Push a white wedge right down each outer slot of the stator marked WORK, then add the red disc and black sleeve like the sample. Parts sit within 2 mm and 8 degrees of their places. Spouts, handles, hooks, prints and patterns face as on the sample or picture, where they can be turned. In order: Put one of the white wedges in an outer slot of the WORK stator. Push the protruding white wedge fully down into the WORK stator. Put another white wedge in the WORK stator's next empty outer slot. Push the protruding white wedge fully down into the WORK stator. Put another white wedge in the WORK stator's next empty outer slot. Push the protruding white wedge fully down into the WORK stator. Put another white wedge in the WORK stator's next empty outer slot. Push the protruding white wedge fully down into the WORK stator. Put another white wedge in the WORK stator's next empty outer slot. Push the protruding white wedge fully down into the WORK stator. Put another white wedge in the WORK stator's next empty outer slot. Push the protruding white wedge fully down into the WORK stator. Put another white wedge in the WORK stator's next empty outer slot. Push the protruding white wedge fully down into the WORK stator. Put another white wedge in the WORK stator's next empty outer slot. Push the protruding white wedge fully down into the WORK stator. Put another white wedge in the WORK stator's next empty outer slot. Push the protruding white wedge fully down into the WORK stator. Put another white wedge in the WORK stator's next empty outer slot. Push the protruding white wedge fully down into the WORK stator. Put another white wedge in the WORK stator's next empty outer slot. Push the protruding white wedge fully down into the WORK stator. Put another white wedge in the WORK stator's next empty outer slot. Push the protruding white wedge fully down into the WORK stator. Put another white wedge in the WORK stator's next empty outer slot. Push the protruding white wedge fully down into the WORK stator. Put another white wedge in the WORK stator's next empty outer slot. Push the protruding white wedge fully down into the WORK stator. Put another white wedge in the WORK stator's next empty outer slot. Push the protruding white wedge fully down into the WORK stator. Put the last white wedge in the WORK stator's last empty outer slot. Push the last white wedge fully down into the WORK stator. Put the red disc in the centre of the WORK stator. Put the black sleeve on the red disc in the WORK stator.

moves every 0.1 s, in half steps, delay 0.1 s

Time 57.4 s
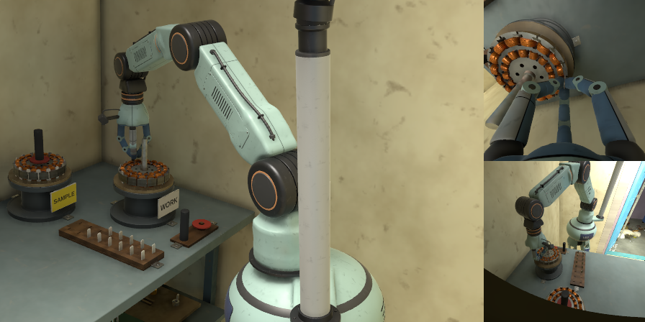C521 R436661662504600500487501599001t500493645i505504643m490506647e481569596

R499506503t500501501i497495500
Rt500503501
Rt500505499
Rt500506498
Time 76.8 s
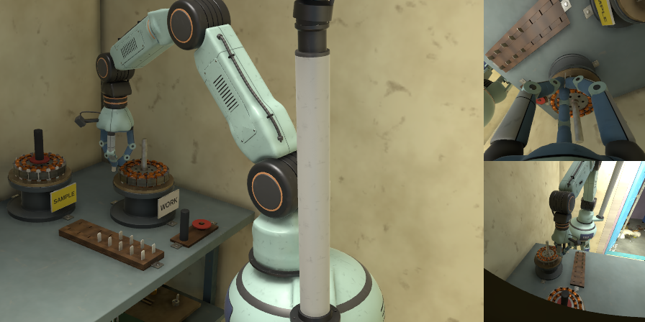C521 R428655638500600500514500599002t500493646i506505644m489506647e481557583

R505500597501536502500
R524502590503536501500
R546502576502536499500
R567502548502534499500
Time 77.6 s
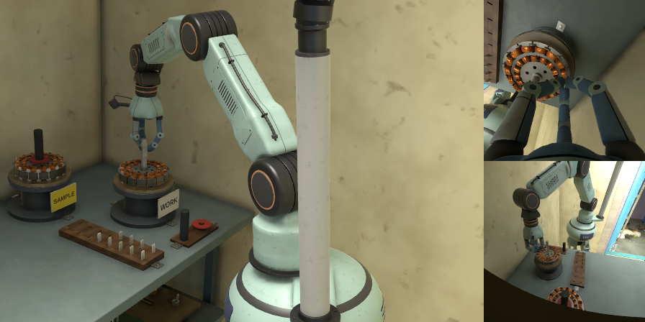C521 R445655663500600499558501581002t500493646i506505644m489506647e487562595

R505500497500502500500
hold
hold
R502502504497500499500
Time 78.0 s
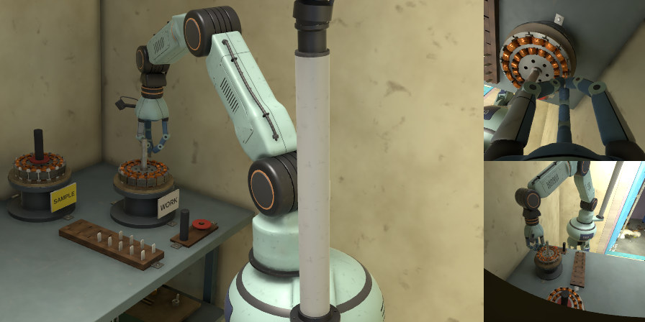C521 R448656662500600500561500579002t500493646i506505644m489506647e489560594

R502502508497500497500
R501506511497500497500
R501508511497502497500
R502510504
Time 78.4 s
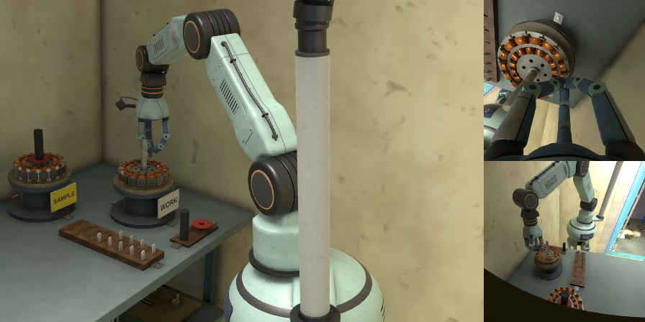C521 R448656664501600498561501579002t500493646i506505644m489506647e488562596

R501510497
R499510498
R500512500
R501514502
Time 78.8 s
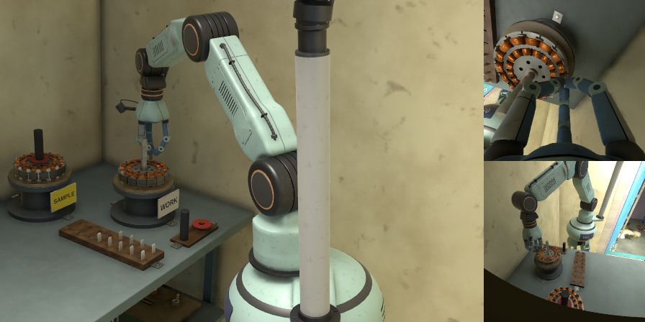C521 R448658664502600497562501578002t500493646i506505644m489506647e487564597

R501516502
R501518502
R501518502
R501514502t500501500i495495498
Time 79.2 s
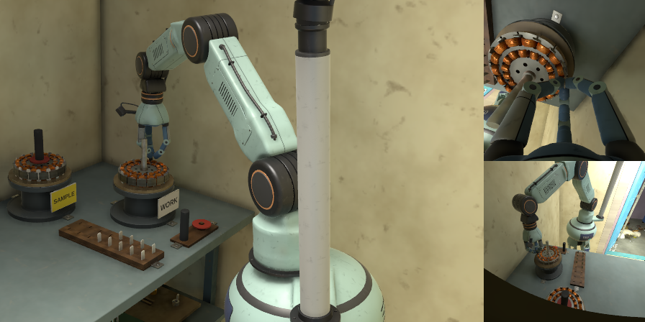C521 R448661664502600497562501578001t500494645i506505644m489506647e487565598

R501508502i497495500
R501506502t500500501i498494500
Rt500502500i498492499
Rt500504499i497490497
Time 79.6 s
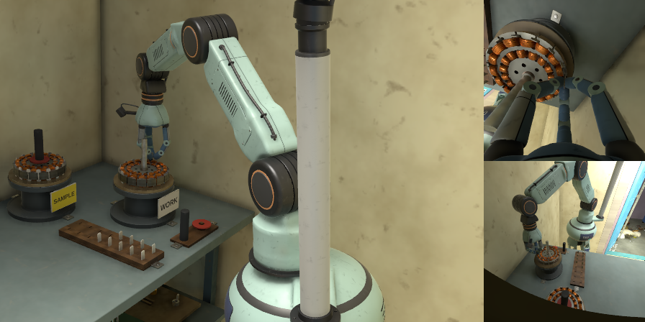C521 R448661665502600497562501578002t500492647i506504645m489506647e487565598

Rt500505498i495489495
Rt500504498i495493496
R497506499499502498500t500501499i499498499
R497502499499506498500t500499500i501501500m499501500
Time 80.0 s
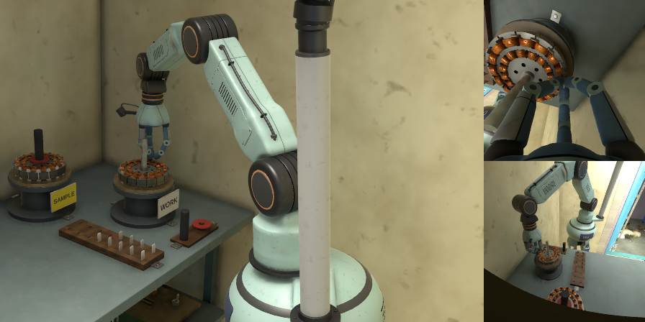C521 R448661665502600497562501578002t500492647i506504645m489506647e487565598

R498494501497518493500t500496500i503502500m497502500
R498486501495528489500t500494500i505502500m495503500
R494480505496534486500t500490499i509504500
R492478506496536486500t500493500i507503501
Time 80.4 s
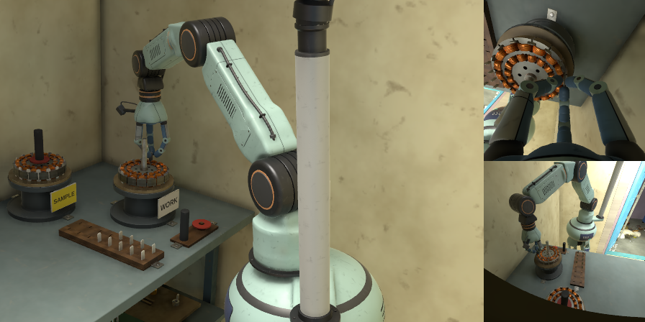C521 R448658665508599493576498565013t500486647i510507645m486508647e485568599

R488484508494536487500t500496500
R485488511494534487500
R488496512495534485500t500501500
R489502510495534485500
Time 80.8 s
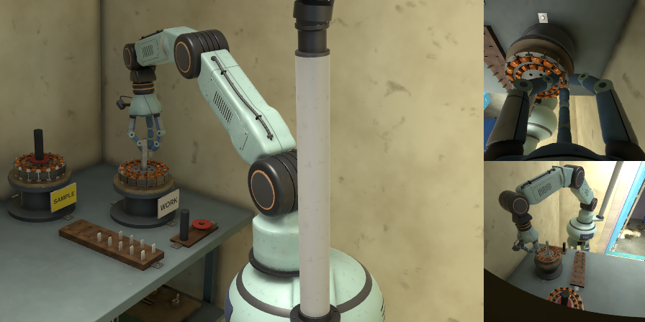C521 R446655667514598487589493546020t500482647i514509646m484509647e483575603

R492504506495532489500
R495506504496526491500
R499508503497514495500
R500512500
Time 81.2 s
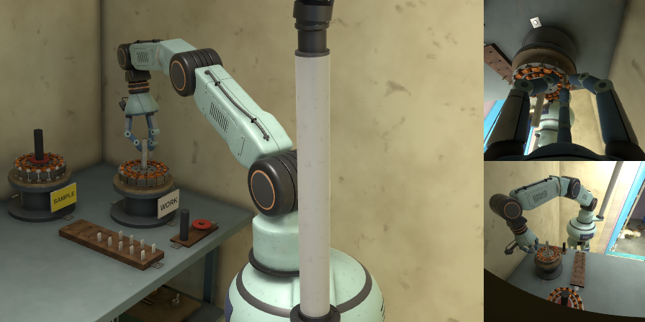C521 R444656668519596480596486526019t500483647i515509646m484509647e480587608

R502514499
R500516500
R500522500500500500500m500500501
R498528501
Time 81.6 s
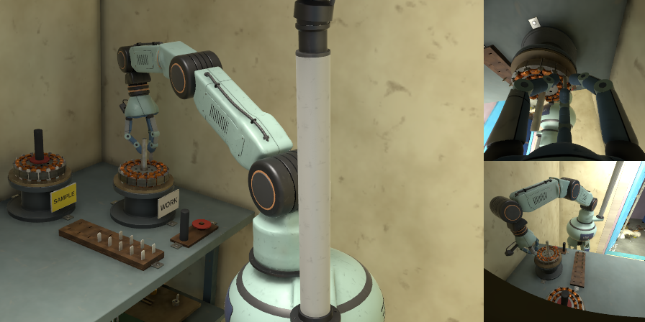C521 R444658668519596480596486525020t500483647i515509646m484510646e480589609

R498530501
R499534503m502497501
R499540503m502496502
R497544503
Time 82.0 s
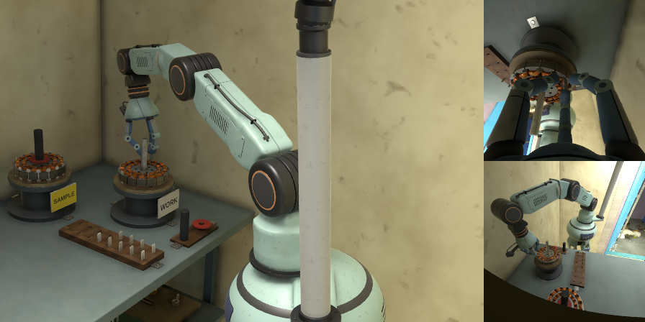C521 R445660667520596480596485525020t500483647i515509646m483511645e480590609

R498534505m505497500
R501530502t500497501
R501532502t500498501m508498500
Rt500498501m509498500
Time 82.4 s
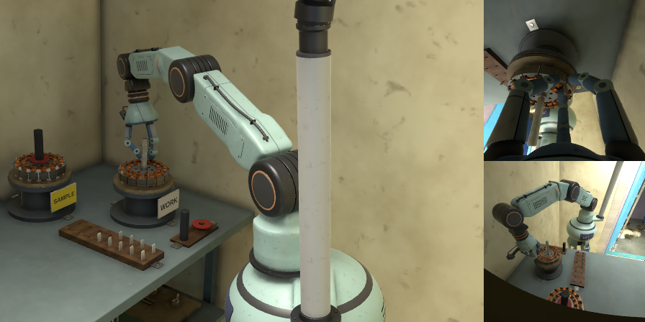C521 R444663668520596480596486525021t500483646i515509646m480508647e479591610

Rt500498501m510499499
Rm511499499
R498528501m512499499
R500514496t500497501m513499499
R500496491m514500499
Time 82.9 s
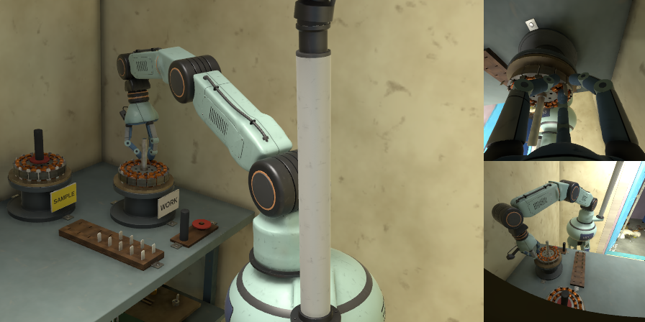C521 R444663668520596479596485525021t500483646i515509646m480508647e479591610

R500486491m514500498
R500478491m514501497
R501470493m514501495
R501470497t500500501
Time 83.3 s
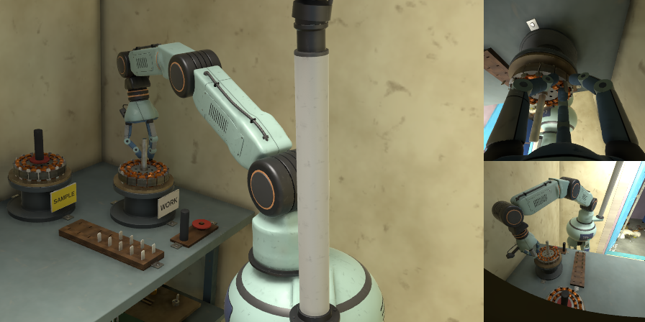C521 R444660667519596480596486524019t500481647i515509646m486508648e480586608

R501484506t500502500m505501497
R499494512t500502499m494500500
Rm491500502
Rm491500502
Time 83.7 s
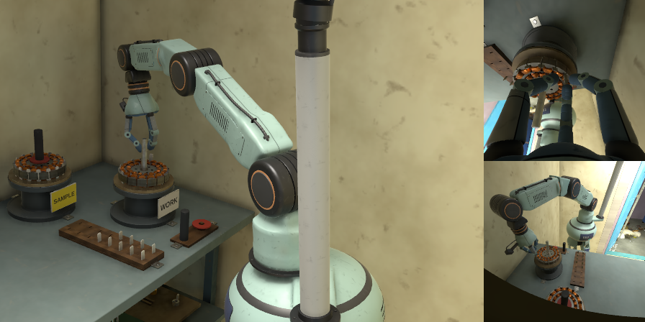C521 R444656668519596480596486525014t500482647i515509646m494509645e480587608

hold
hold
R503508501
R503516501
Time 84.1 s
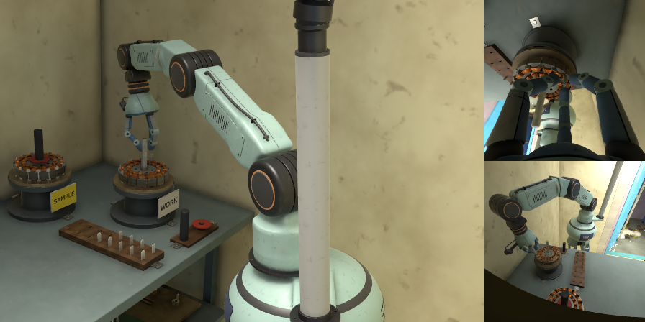C521 R444656668519596480596486525018t500483646i515509646m486508646e480588609

R502516499
R500514500
R500512500
R500516500
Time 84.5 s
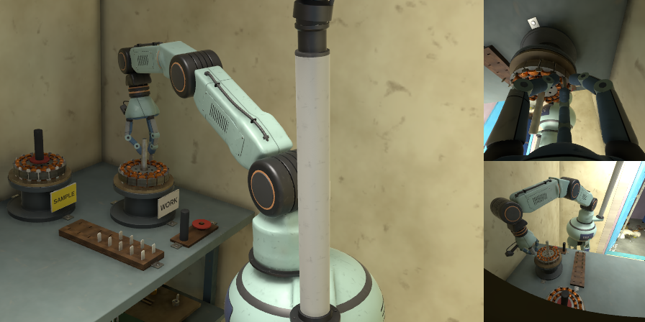C521 R445659668519596480596486525019t500483646i515509646m485509646e480588609

R498522501
R496526502
R496530502m499500502
R497532503
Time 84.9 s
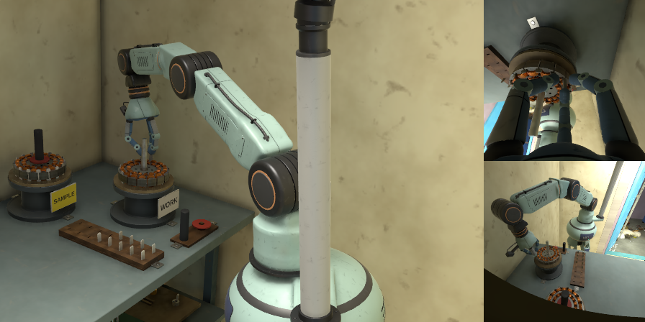C521 R445660668520596480596486526019t500483646i515509646m485509645e480590609

R499530503m499500503
R498528501m499500503
R498526501
R498528501m499500503
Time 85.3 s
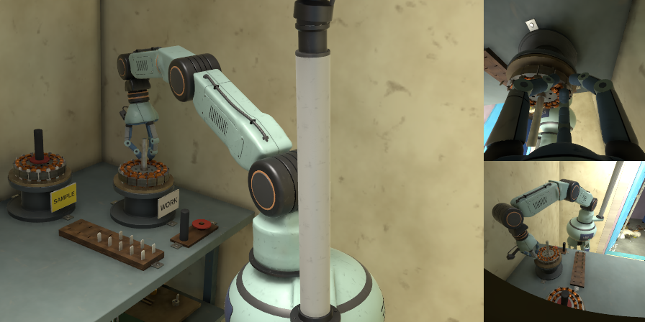C521 R444663668520596480596486525019t500483646i515509646m485508645e479590609

R498530501m499500504
Rm499501504
hold
Rt500500501m499501505
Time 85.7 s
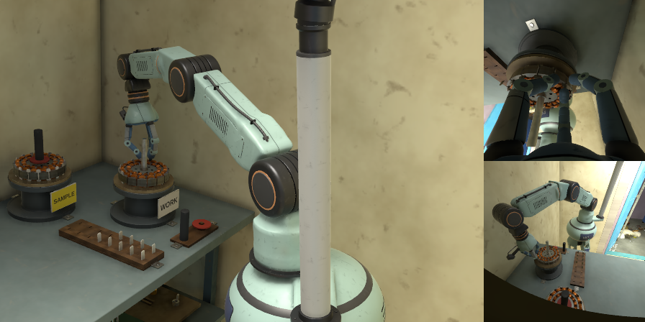C521 R444663668520596480596486526018t500483646i515509646m485508645e479591610

R498526501501498502500
R499508503503490503500
R496490502503480503500
R488474499504474505500
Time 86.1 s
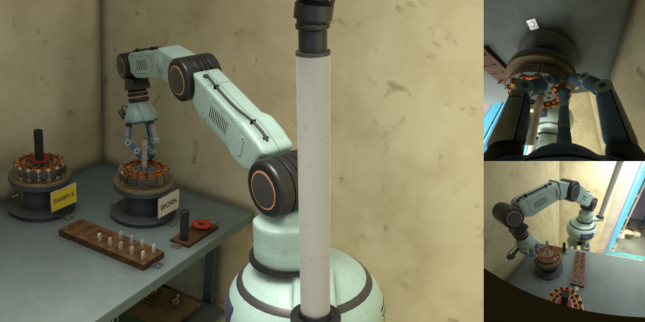C521 R444662668520596481594486530018t500483647i515509646m485507648e479590609

R478464495504472505500t500500499m500501499
R459472484504468505500m501500497
R444488473503464505500
R441496463503464505500m500500498
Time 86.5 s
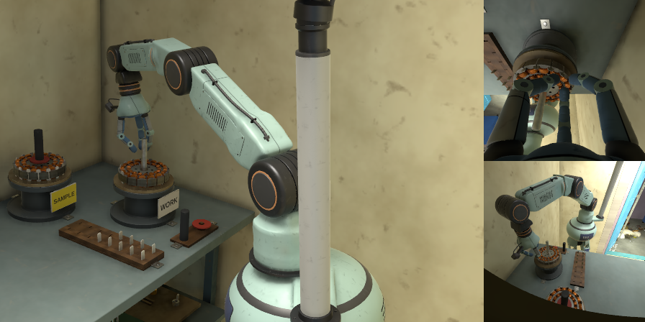C521 R438656666521597488585488550019t500483646i515509646m485509648e477586605

R449498456503464505500
R463498444503464505500
R473498437501466506500
R484498432501466506500
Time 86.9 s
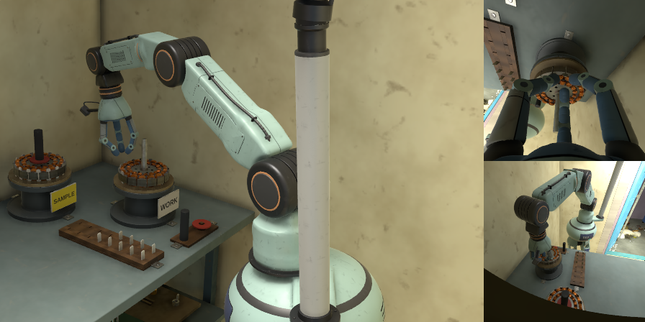C521 R427656655519598496569490572019t500483646i515509646m485509646e473579597

R493500433501464506500
R497500431500464504500
R499502428498464505500
R501508431498466505500
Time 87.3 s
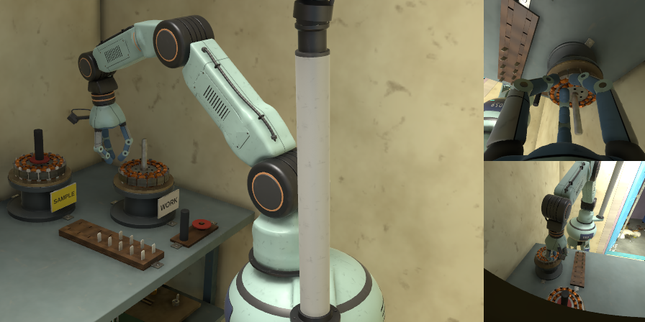C521 R426656638515599501544492589019t500483646i515509646m485509646e475562583

R502512433498464505500
R500520434498464505500
R501526436498466505500
R502532437498464505500
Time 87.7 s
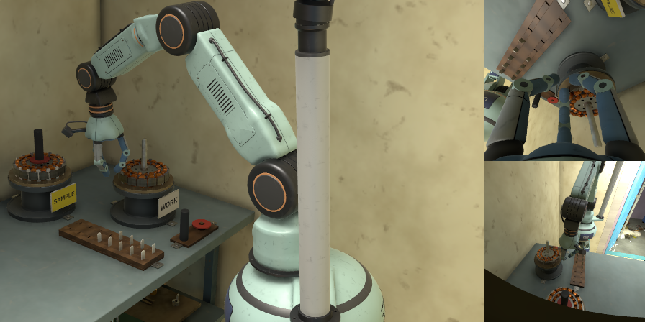C521 R426660626511599503522494597019t500483646i515509646m485509646e477556576

R502536442498464505500
R501542445495464504500
R502542446495464504500
R502544446495464504500
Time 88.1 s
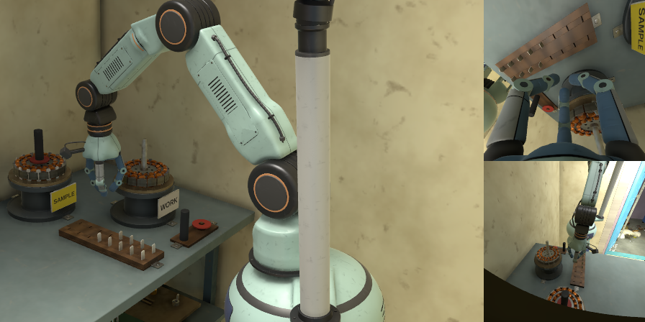C521 R426668613506600504495497600019t500483646i515509646m485509646e477553570

R502544446495466504500
R501550451495464504500
R501554460495464504500
R502558475495466504500
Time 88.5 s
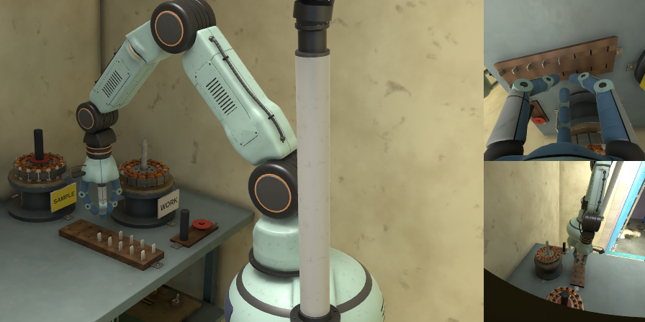C521 R426678602502600502468499595019t500483646i515509646m485509646e475553567

R500558487495470504500
R500548496496482502500
R502534499
R500518500
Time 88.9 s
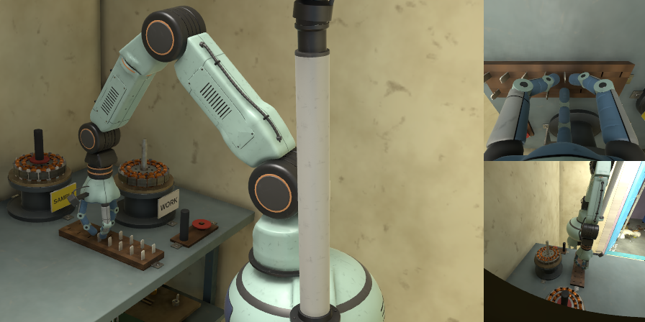C521 R426690599500600500451500587019t500483646i515509646m485509646e470558570

hold
hold
hold
Rt500505501i495497499m504497500
hold
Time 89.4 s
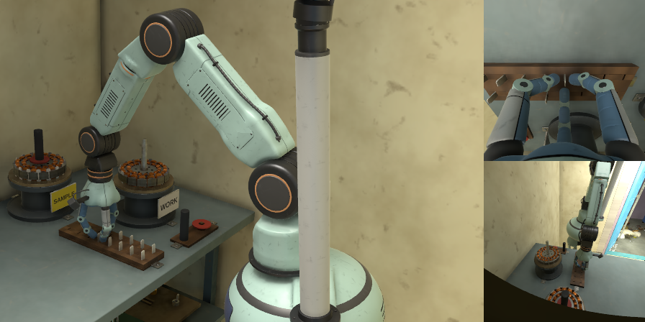C521 R426691599500600500452500587018t500483646i514508646m485509646e469560570

Rt500506500i495497499
Rt500508499i494497499m503499500
Ri494496498m502499500
Ri494496498
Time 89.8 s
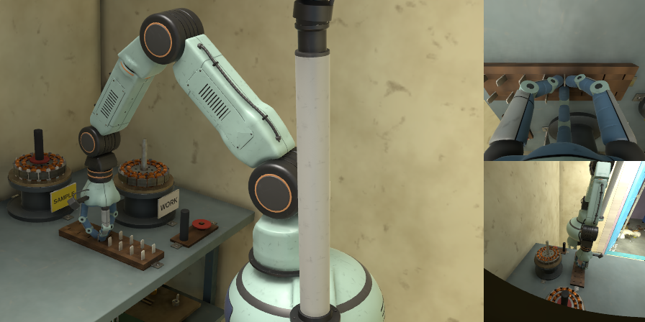C521 R426691599500600500452500587005t500491647i508505645m489506647e469560570

Rt500504498i494495497
Rt500505497i493495496
Rt500507496i493494495
Rt500508495i493493494
